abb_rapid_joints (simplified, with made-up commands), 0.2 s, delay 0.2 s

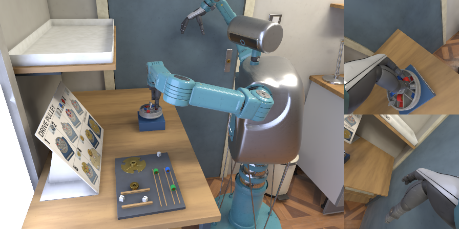R joints 157 68 -93 101 -80 103 -146, 418 -366 383, 0 0 -100, 100 0 0, 96, tips 15 -12 123, 21 106 124, 4 106 125. L joints 117 26 -103 92 106 -57 -3, 521 39 107, -6 15 -99, -40 90 17, 2, tips 15 -33 124, 16 -57 125, 7 -44 64. Torso joints 245. Base. Camera 215 1153 694, 17 -86 -48, -98 -21 2
T_ROB_R: MoveAbsJ [156.9,67.7,-93.0,100.9,-79.7,103.3,-145.8], v10, fine, tool0;
T_ROB_R: g_MoveTo 96.0;
T_ROB_R: Set_thumb [15.0,-12.0,123.1];
T_ROB_R: Set_index [21.2,105.6,124.3];
T_ROB_R: Set_middle [4.0,106.3,125.3];
T_ROB_L: MoveAbsJ [116.8,25.9,-102.6,92.1,105.8,-56.9,-2.9], v10, fine, tool0;
T_ROB_L: g_MoveTo 2.2;
T_ROB_L: Set_thumb [15.0,-33.4,124.2];
T_ROB_L: Set_index [15.9,-57.0,125.4];
T_ROB_L: Set_middle [6.8,-44.2,63.5];
Set_torso [244.7];
Set_base [0.0,0.0,0.0];

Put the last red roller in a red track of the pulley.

T_ROB_L: MoveAbsJ [116.6,25.6,-102.7,91.9,105.6,-56.7,-2.9], v10, fine, tool0;
T_ROB_L: g_MoveTo 0.0;
T_ROB_L: Set_thumb [16.8,-46.3,120.2];
T_ROB_L: Set_index [18.1,-44.3,121.4];
T_ROB_L: Set_middle [6.7,-44.2,64.0];
Set_base [0.0,0.3,0.0];
